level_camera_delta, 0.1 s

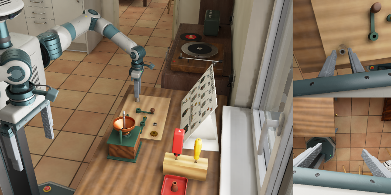R -307 619 695, 0 100 0, -36 0 -93, 128. L -44 1020 1636, -1 100 0, -20 0 -98, 36. Base. Camera 1080, 0 54 84, 100 -1 0

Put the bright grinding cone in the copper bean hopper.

R500500500500500500500 L500507501500500500500 B500500500
